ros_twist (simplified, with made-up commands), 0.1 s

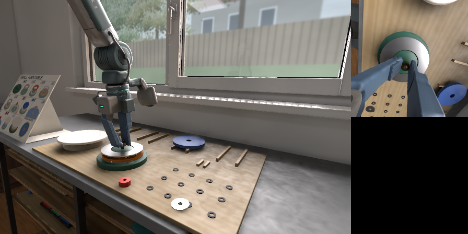R 479 -101 65, 11 -4 -99, 96 -25 12, 19. Camera 14 -411 251, 94 30 -19, 31 -95 3

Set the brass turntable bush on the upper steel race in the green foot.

twist: {linear: {x: 0.002, y: -0.001, z: -0.021}, angular: {x: 0.00, y: 0.00, z: 0.00}}
gripper: {position: 0.013}
